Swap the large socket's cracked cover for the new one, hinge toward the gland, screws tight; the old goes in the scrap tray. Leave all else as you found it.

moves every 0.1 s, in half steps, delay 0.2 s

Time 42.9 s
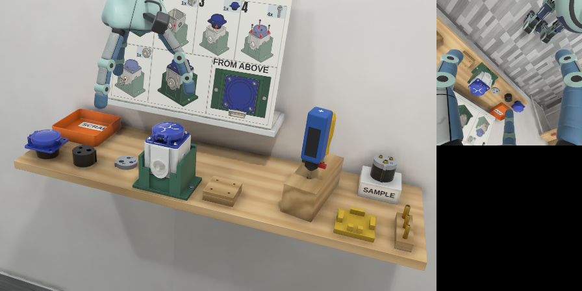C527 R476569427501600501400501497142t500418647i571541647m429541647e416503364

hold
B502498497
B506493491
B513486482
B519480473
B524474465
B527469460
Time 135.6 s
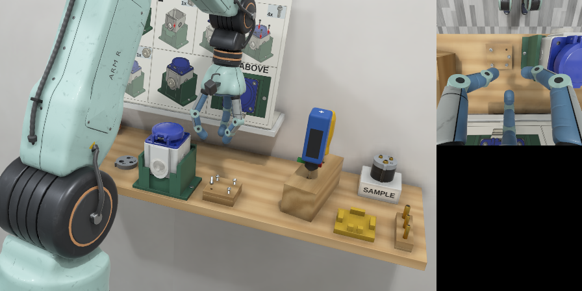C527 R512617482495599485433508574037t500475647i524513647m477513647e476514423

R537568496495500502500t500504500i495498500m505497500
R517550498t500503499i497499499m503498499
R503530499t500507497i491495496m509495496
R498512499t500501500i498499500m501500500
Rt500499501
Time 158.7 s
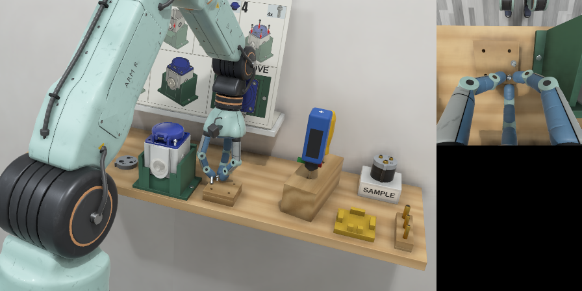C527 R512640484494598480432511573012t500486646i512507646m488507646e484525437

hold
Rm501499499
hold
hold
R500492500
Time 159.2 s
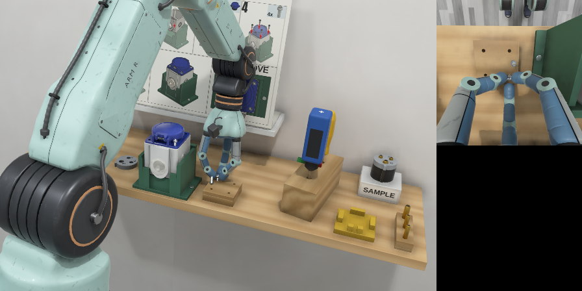C527 R512640484494598480432511573009t500487646i511507646m489506646e484525437

R500480500
R497460498500498500500
R491442495500492500500
R475426488500476500500
R458414481500460500500
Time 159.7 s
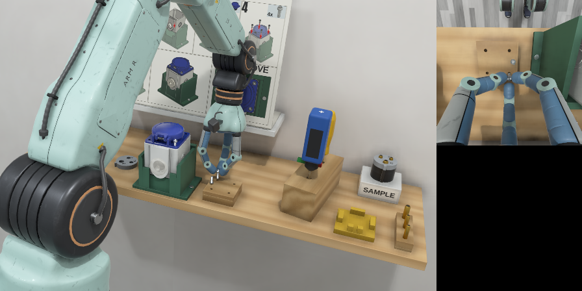C527 R512635484494598480432511572009t500487646i511507646m490506645e482523435

R448406478500452500500
R446410478500450500500
R445430483497442501500
R447450488497432501500
R453470494498426499500
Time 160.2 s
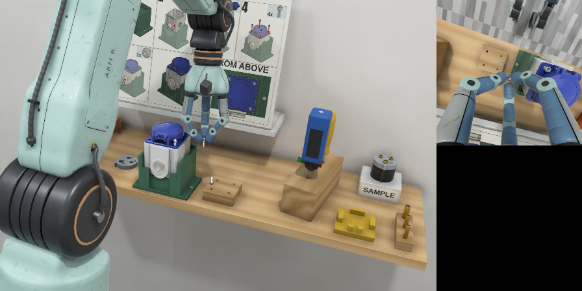C527 R501613479502598480411511544008t500487646i511507646m490506645e471512420

R459484495498424499500
R461494496497422501500
R460502498499422502500
R459506500500422500500
R462506499500424500500
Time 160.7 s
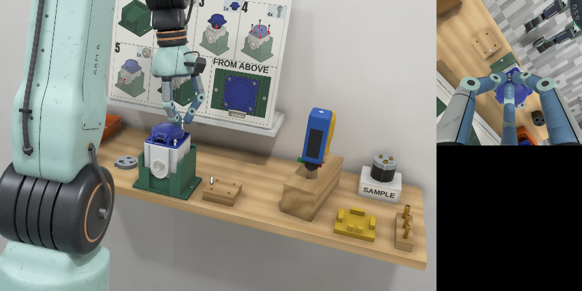C527 R489605477516597484403512477008t500487646i511507646m490506645e465507410

R462506499500422500500
R462502499500424500500
R462500499500424500500
R464500498500424500500i499497499
R469504498500430500500
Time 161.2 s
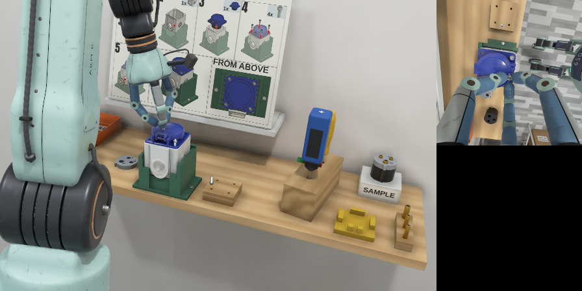C527 R478606477524597499444513418008t500487646i511507646m490506645e462504402

R473512499498442499500
R487524499499466502500
R496534500499488502500
R500524500
hold
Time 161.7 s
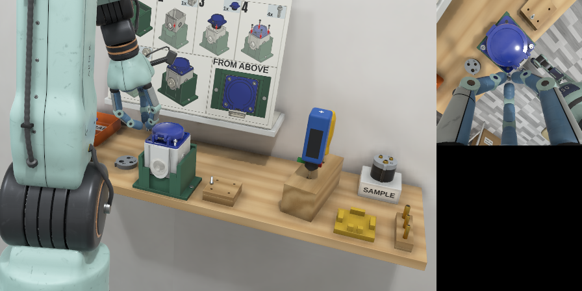C527 R471609477522597511496512401009t500487646i511506646m490506645e462503396

hold
R498498499
R497498501
hold
hold
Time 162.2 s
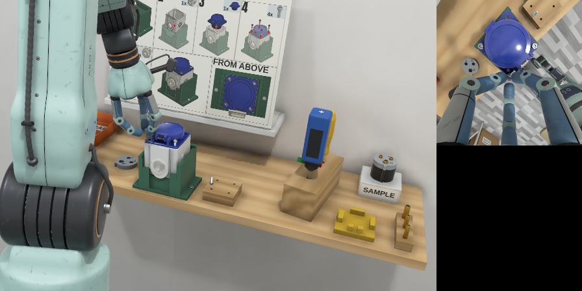C527 R471612477521597511496512401009t500487646i511506646m490506645e462503398

hold
R503502502
R508504507501500498500
R506504506
R503504502
R501506498
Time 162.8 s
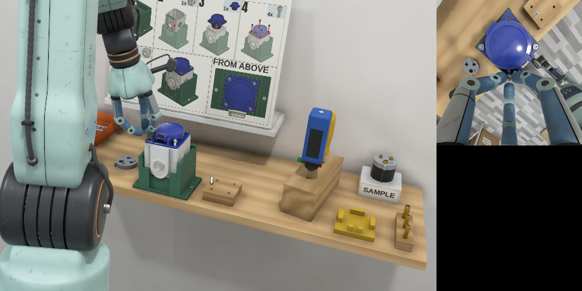C527 R471612478522597511496512401009t500487646i511506646m490506645e462504399

R500506500
R500506500
R500506500
R500504500
hold
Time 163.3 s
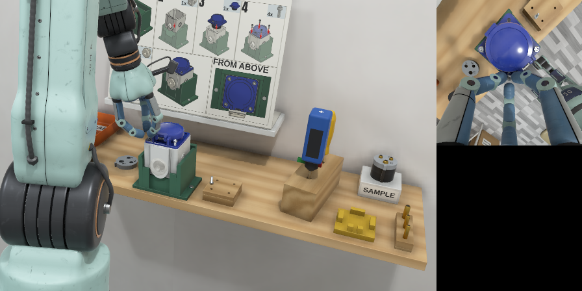C527 R472613478522597511496512401009t500487646i511506646m490506645e462504400

hold
R500502500i498499499
R500504500
R500506500
R500506500
hold
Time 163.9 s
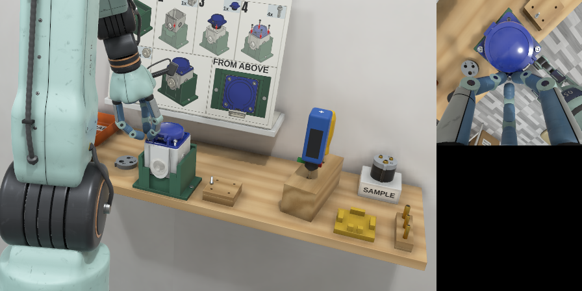C527 R472614478522597511496512401009t500487646i511506646m490506645e462504400

hold
hold
R500502500
R500504500
hold
hold
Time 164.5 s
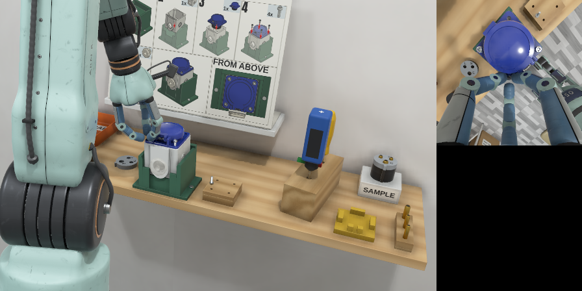C527 R472615478522597511496512401009t500487646i511507646m490506645e462504401

R500498500
R500496500
R500492500
R500490500
R500488500i499497499
R498488499i499499499
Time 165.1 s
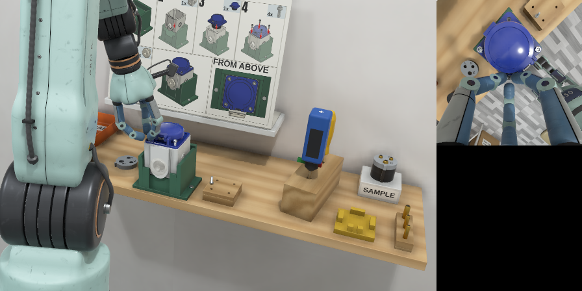C527 R472614478522597511496512401008t500487646i510506646m490506645e462504401

R494488499
R490492497500498500500t500500501i500501501m500500501
R493496496t500500501i499500500m501500500
Rt500501500
Rt500499500i501501501m499501501
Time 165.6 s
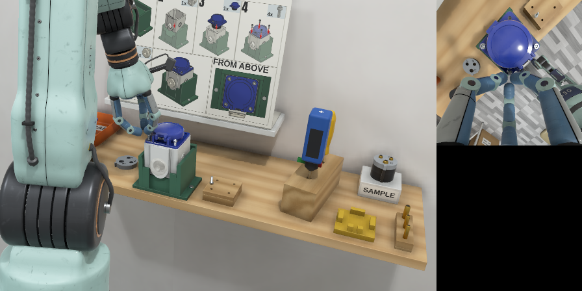C527 R470612478522597512497512401007t500488646i509505646m490506646e462504398

Rt500502499i499500500m501499500
R502496501t500501500
R504484500500504500500t500501500i500500499m500500499
R514474499502510501500t500496500i503502500m497502500
R541472496503532502500t500495501i505503501m495503501
R568478493507556504500t500495501
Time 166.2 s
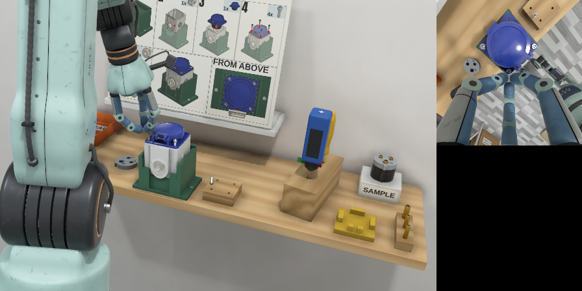C527 R471609478522597511495513401005t500489646i509505645m491505645e462503397

R565488495508570507500i503502501
R546496496504574509500
R533500498504576509500
R531502499506576510500
R529504498506576510500
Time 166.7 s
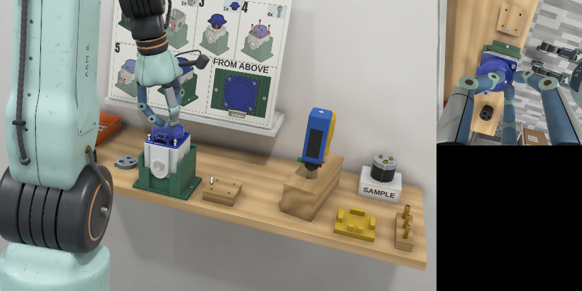C527 R485605476520598504442515420016t500484647i513508646m486508646e462503397

R529504498506576510500
R531504499506576510500
R531506499506574510500
R531514499506574510500
R534524501506570510500
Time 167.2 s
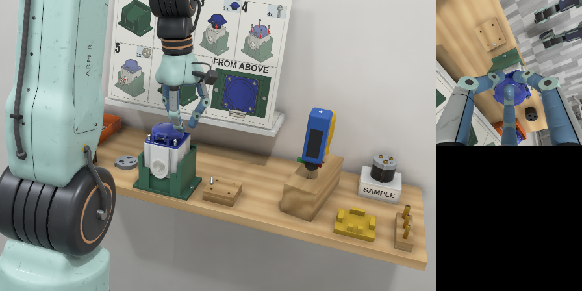C527 R493606476510600499403509479016t500484647i514508646m486508646e464504402

R544550504504552509500
R552576509502530505500
R550588510501516503500
R542588508501512503500
R523568504502506501500
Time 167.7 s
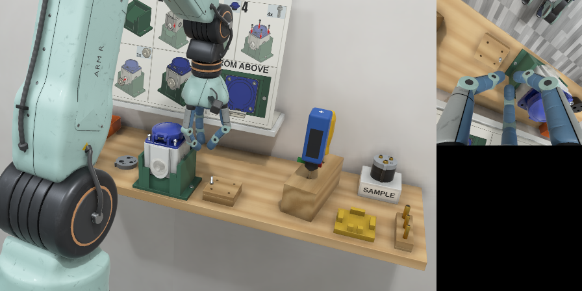C527 R504620477501600499404501527016t500484647i514508646m486508646e469508411

R508546502
R498522499
hold
hold
hold
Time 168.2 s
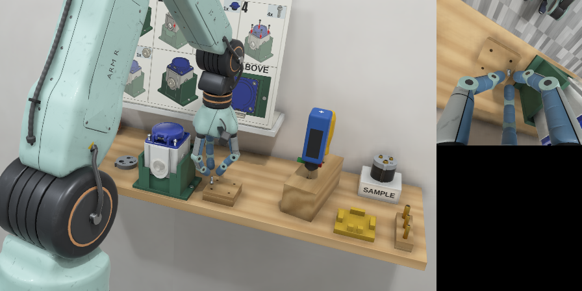C527 R508633478500600500405500530016t500484647i514508646m486508646e476513422

R502512501
R503524499
R503526499
R500520500
R500512500
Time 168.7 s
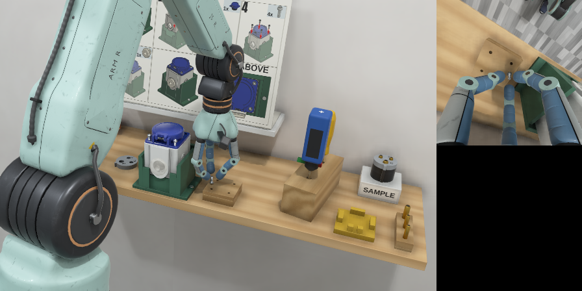C527 R509636478500600500405500530016t500484647i514508646m486508646e477514423

hold
hold
Rt500504500i497498500m503498500
Rt500503499i497498499m503499499
Rt500503500i498498500m503498500
Rt500503499i497498499m503498499
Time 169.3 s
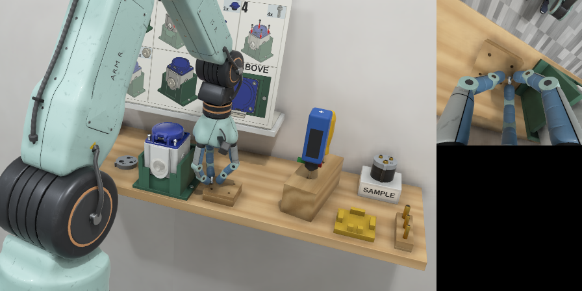C527 R509639478500600500405500530015t500484647i513508647m486508646e477515424

Rt500503500i497498500m503498500
Rt500502499i498499499m502499499
Rt500501501i499499501m501499501
Rt500501499i498499499m502499499
Rt500499501i501501501m499501501
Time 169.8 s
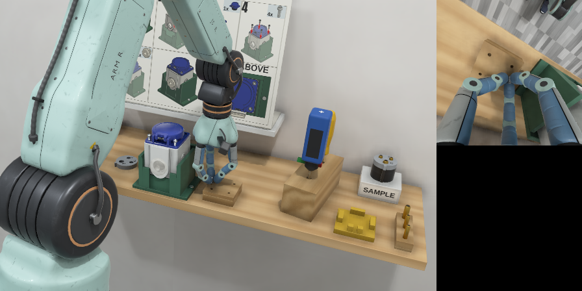C527 R509638478500600500405500530005t500490646i509505646m491505646e477515424

Rt500501500i500500501m500500501
Rt500504501i497498501m503498501
Rt500505500
Rt500505500i495497500m505497500
Rt500502498i496498497m504498497
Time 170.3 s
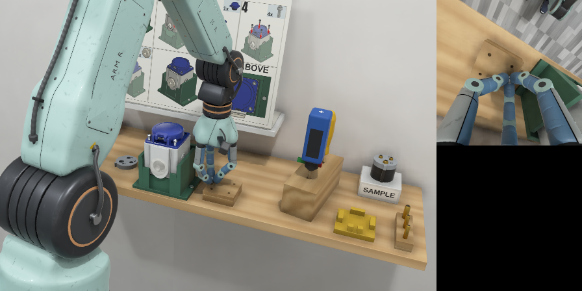C527 R509638478500600500405500530002t500491647i508505647m492505647e477515424

hold
hold
Ri497499498m503498498
R500496500
R500494500
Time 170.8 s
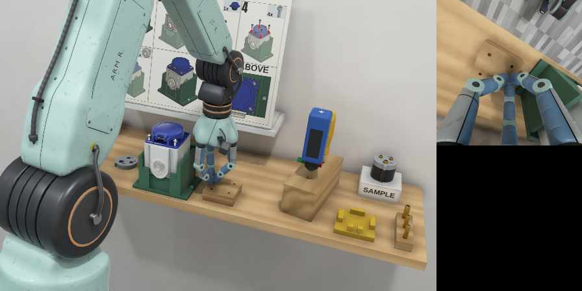C527 R509638478500600500405500530001t500492646i507504647m492504647e477515424

hold
hold
hold
R505500503500512500500
R513500505500524500500
R518500508500530500500
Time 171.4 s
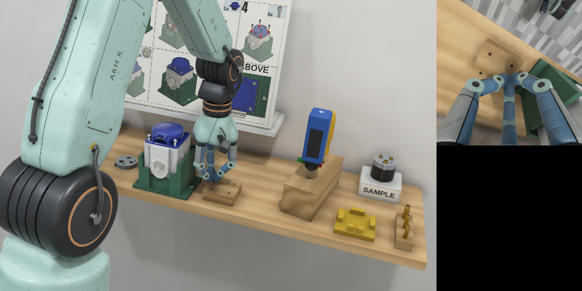C527 R509638478500600500405500530001t500492646i507504647m492504647e477515424

R519500506500534500500
R519500506500536500500
R521500507500536500500
R520500509500536500500
R518500508500534500500
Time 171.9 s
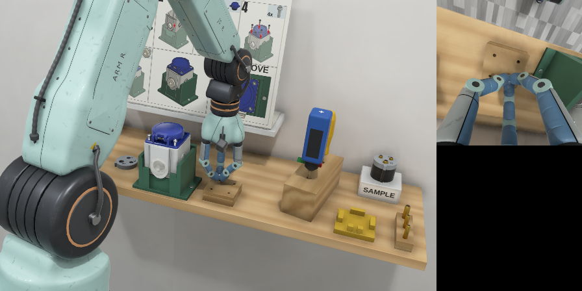C527 R513638479500600500417500555001t500492646i507504647m492504647e479516425

R511504504500522500500
R506506501500510500500
hold
Ri498498499m503499499
Rt500501500i499499500m501500500
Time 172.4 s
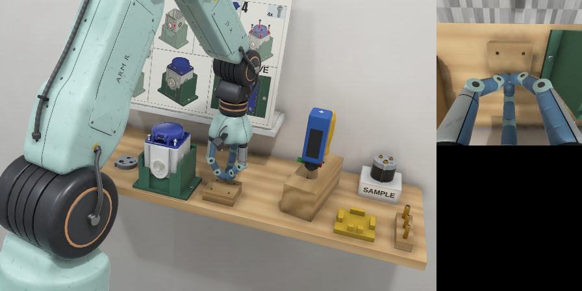C527 R517638481500600500432500574001t500492646i507504647m492504647e481518427

Rt500499500i501501500m499501500
Rt500496500i503502500m497501500
Rt500495500i504503500m496502500
Ri503502500
hold
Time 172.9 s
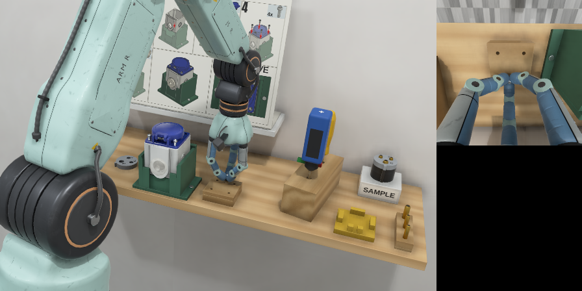C527 R517638481500600500432500574003t500491646i509505647m491505647e481518427

Rt500499500
Ri501500500
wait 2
R501496498
R499492497
R497494494
R496498491
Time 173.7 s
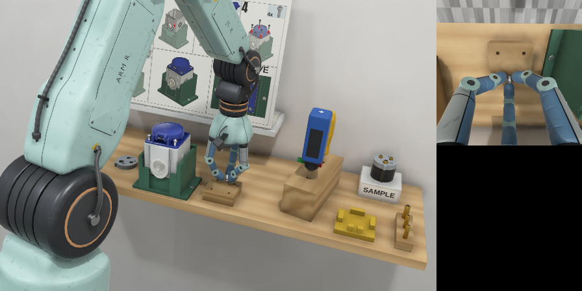C527 R517638481500600500432500574011t500486647i512507647m488507647e481517427

R498500492
R499500493
R498500495
R497500494
R497500494
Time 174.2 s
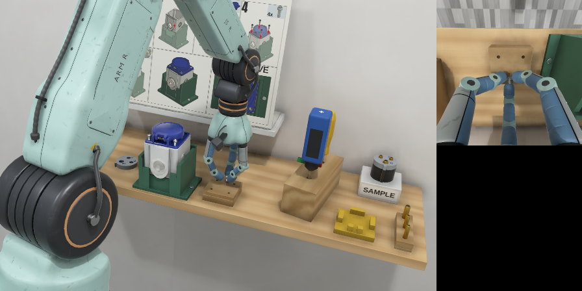C527 R516637479500600500432500574011t500486647i512507647m488507647e481516425

R497500494
R498500492
R498500492
R498494495
R500488500
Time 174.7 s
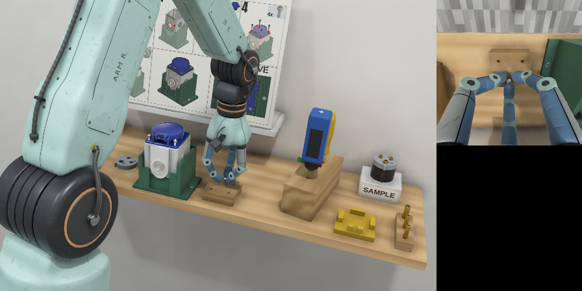C527 R516637477500600500432500574011t500486647i512507647m488507647e480516424

R503478511
R506474517
R505482512
hold
hold
